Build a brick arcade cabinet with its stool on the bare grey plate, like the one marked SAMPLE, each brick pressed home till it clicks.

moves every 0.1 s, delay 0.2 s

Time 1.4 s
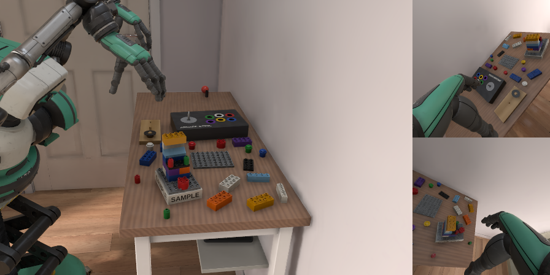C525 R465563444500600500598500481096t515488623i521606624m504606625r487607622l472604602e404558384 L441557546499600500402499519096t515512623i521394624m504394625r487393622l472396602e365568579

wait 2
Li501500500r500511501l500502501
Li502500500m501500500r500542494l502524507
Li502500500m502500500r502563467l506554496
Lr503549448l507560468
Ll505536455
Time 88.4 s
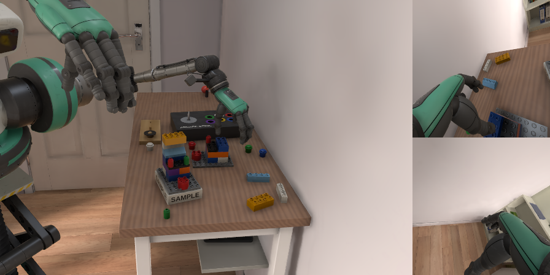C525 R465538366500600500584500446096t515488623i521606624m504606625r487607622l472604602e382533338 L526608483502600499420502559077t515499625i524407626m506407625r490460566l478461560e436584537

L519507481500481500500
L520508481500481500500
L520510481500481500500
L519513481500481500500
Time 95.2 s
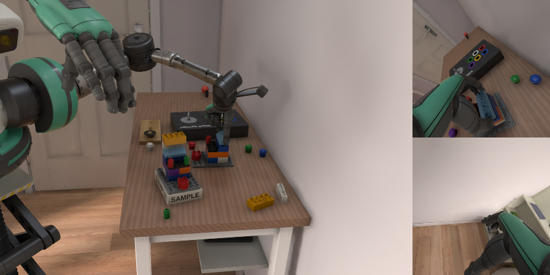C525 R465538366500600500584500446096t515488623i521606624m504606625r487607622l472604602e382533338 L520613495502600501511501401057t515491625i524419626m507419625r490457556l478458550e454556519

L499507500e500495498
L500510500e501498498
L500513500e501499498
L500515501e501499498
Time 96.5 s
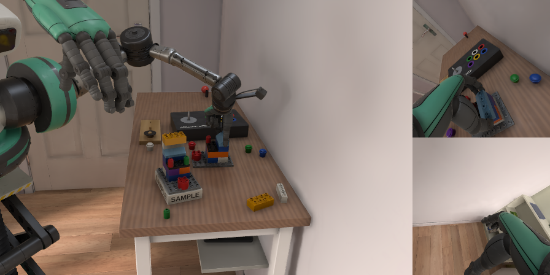C525 R464538366500600500584500446096t515488623i521606624m504606625r487607622l472604602e382533338 L520615495502600501511500401057t515491624i524419625m507419625r490457556l478458550e454551517

L500499500t500501500i500499500m500499500e499495498
L500498499t500501500i500498500m500498500e500496498
L499492498t500505500i500495500m500495500r500501502l500501501e498492497
L498485497500501500500t500496500i499503500m499500500r500502510l501503509e496486495
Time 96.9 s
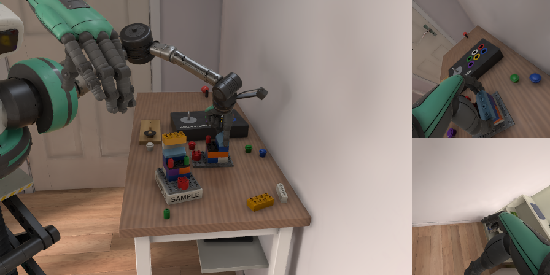C525 R465538366500600500584500446096t515488623i521606624m504606625r487607622l472604602e382533338 L520615495501600501511501401062t515494624i524417625m507417625r490457556l478458550e454549516

L497479491500506500500t500489500i499511500m499500500r500502510e495485496
L497476484500510500500t500487500i500512500e493482495
L495479478500514500500t500488500i500512500m500499500e493480492
L494485473500517500500t500490500i500505500e494484494
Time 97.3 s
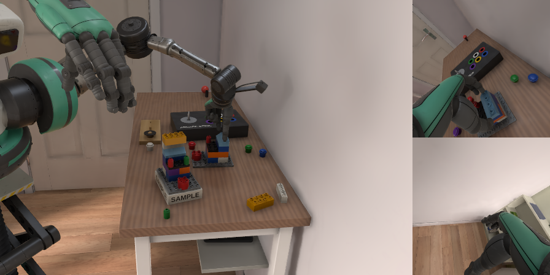C525 R465538366500600500584500446096t515488623i521606624m504606625r487607622l472604602e382533338 L519608492501600501506500400055t515488624i523422625m506415625r490460565l479461559e452544514

L494490470500519500500t500491500i500505500
L493494471500519500500t501487497i499508498m500510499r500500499l500500499
L492498471500519500500t500501500i500502500m500502500r500500501l500500501
L492498471500519500500t499501500m500505500r500500501l500500501
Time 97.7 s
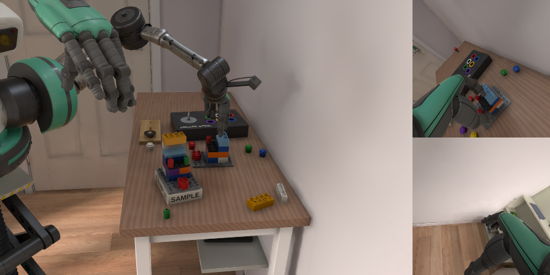C525 R465538366500600500584500446096t515488623i521606624m504606625r487607622l472604602e382532338 L517602480502600501480501402038t515476624i524431625m506414625r490460566l479461559e450537512

L492500471500519500500t499503501m500508501
L491500471500519500500m500511500
L490501472500519501500t500497500i500502500m500503500r500500499l500500499
L489501472499519501500t502479494i499510497m500506497r500500497l500500498
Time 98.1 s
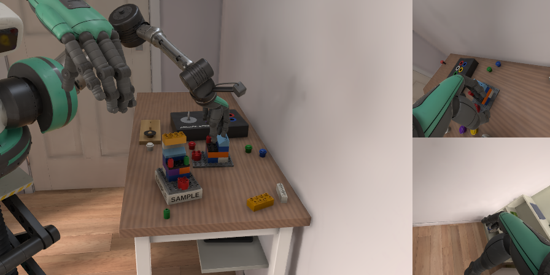C525 R465538366500600500584500446096t515488623i521606624m504606625r487607622l472604602e382532338 L514602468502600500454501411031t515475624i524432625m506425625r490460567l479461560e449536511

L488501473499519500500t500501500i500499500m500502500r500500499l501500500
L487500473500519500500t500501500i500499500m500502500e501503502
L486501473500519500500t499511503i501494502m500502502r500500501l500500501
L486501474500519500500m500502501r500500501
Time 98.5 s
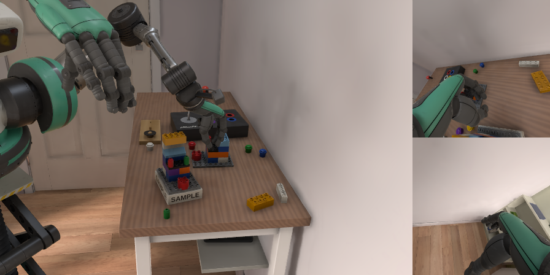C525 R465538366500600500584500446096t515488623i521606624m504606625r487607622l472604602e382532338 L509602456501600500431501428019t516467622i523435625m506430624r490460565l479461559e449534510

L485500474500519500500i500498500
L484500475500519500500
L483502475499519501500
L483503475499519501500
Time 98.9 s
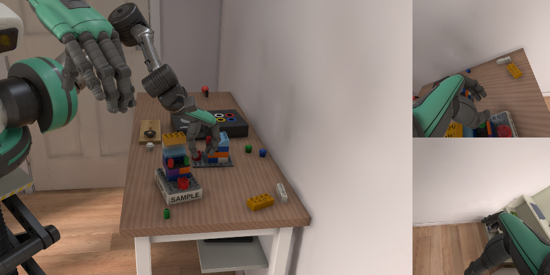C525 R465538366500600500584500446096t515488623i521606624m504606625r487607622l472604602e382532338 L503603444501600500413501451027t515474625i524432625m506432626r490460566l478461560e449535510

L482504476500519500500
L481505477500519500500
L481507477500519500500
L480511478500519500500
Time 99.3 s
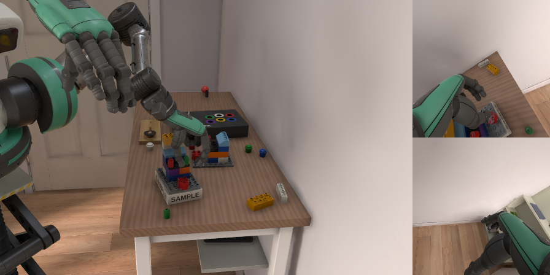C525 R465538366500600500584500446096t515488623i521606624m504606625r487607622l472604602e382532338 L495604434501600500403501477027t515474625i524432625m506432626r490460566l478461560e449534509

L480516478499518501500
L482522480499518501500
L485528484500515500500
L489530489500511500500
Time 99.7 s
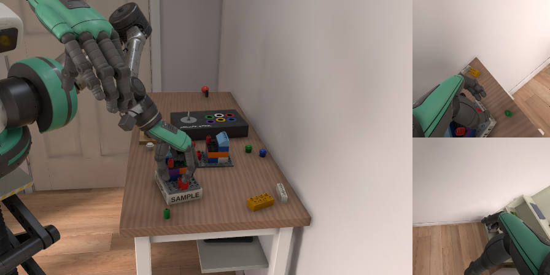C525 R465538366500600500584500446096t515488623i521606624m504606625r487607622l472604602e382532338 L487610424500600500400500504027t515474625i524432625m506432626r490460566l478461560e451534507

L494525494500506500500
L497517498499503500500
L499508500
hold
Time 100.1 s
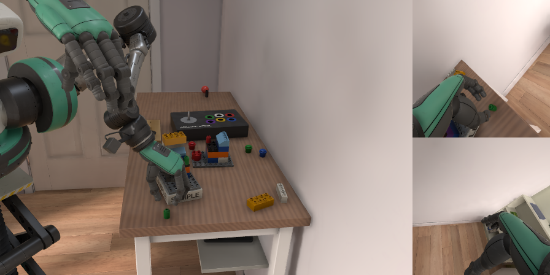C525 R465538366500600500584500446096t515488623i521606624m504606625r487607622l472604602e382532338 L483621420500600500402500519027t515474625i524432625m506432626r490460566l478461560e455536503

hold
hold
L500504500
L500509500501499500500
L500513501
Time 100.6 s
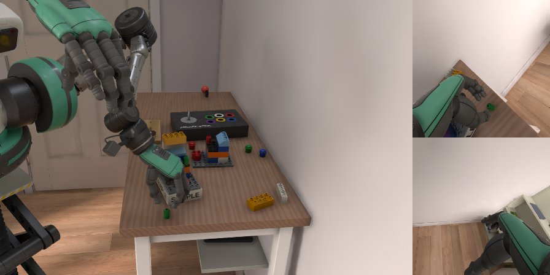C525 R465538366500600500584500446096t515488623i521606624m504606625r487607622l472604602e382532338 L482622420500600499402500519027t515474625i524432625m506432626r490460566l478461560e455537503

L500514500t500496500i500502500m500503500
L499512500t500494500i500504500m500505500
L500508500t500494500i500504500m500506500
L500504501t500495500i500504500m500506500
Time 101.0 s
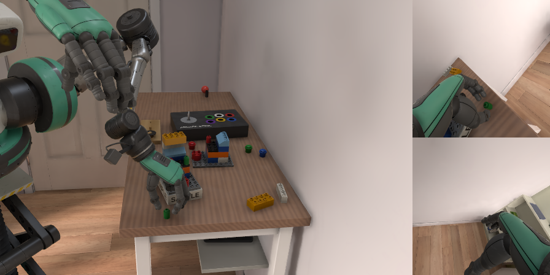C525 R465538366500600500584500446096t515488623i521606624m504606625r487607622l472604602e382532338 L483627420500600500402500519026t515473625i524432625m506433626r490460566l478461560e457538500

Lt500495500i500504500m500506500
Lt500495500i500504500m500506500
Lt500495499i500504500m500506499
Lt500500499i500505500m500500499
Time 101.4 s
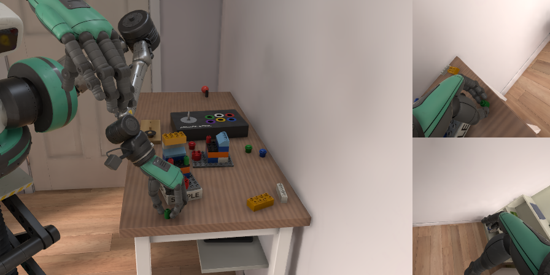C525 R465538366500600500584500446096t515488623i521606624m504606625r487607622l472604602e382532338 L483630420500600500402500519012t515466625i524438625m506440626r490460566l478461560e458538499

Lt500497499i500501500m500502499
Lt501492498i500501499m500504498r500500499l500500499
Lt501488497i499502499m500506498r500500497l501500497
Lt501490497i499503499
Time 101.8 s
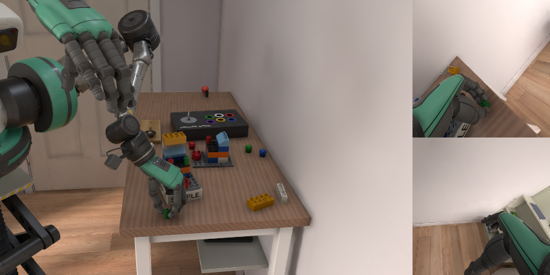C525 R465538366500600500584500446096t515488623i521606624m504606625r487607622l472604602e382532338 L483630420500600500402500519010t515466625i524441626m506442626r490460566l478461560e458538499

Lr500500497l501499497
Li499504499r500500497l501499497
Lt500492498r500500497
Lr500500497l500500498
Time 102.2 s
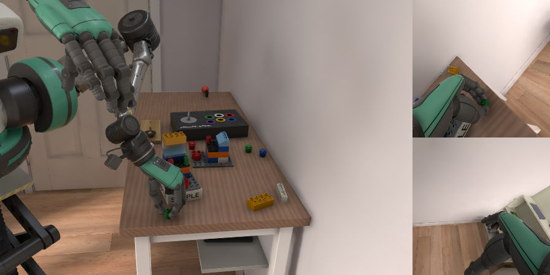C525 R465538366500600500584500446096t515488623i521606624m504606625r487607622l472604602e382532338 L483630420500600500402500519008t516464624i524440626m506442626r490460563l479461557e458538499

hold
Lr500499497l500500498
hold
hold
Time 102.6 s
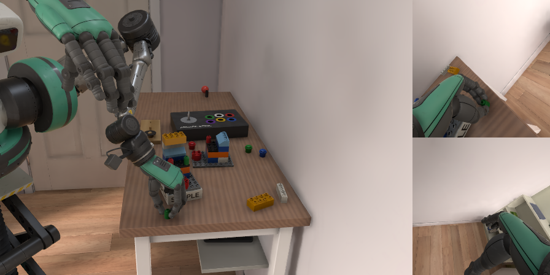C525 R465538366500600500584500446096t515488623i521606624m504606625r487607622l472604602e382532338 L483630420500600500402500519008t515464625i523440626m506443626r490460559l479460554e458538499

L500493501r499499499l500499499
L501486502
L506479505500503500500
L513475508500506500500r500498499l500499499
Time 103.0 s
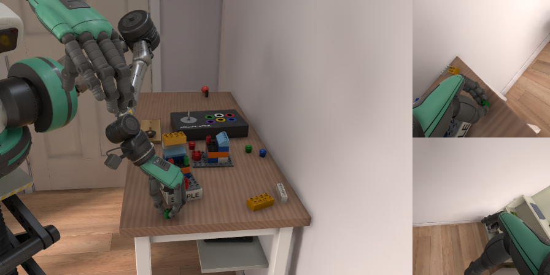C525 R465538366500600500584500446096t515488623i521606624m504606625r487607622l472604602e382532338 L483629420500600500402500518008t515464625i523440626m506443626r490459557l479460552e458538500

L523474514500509500500
L532476520500513500500
L537480526500516500500
L539484530500517500500t500490497i499505498
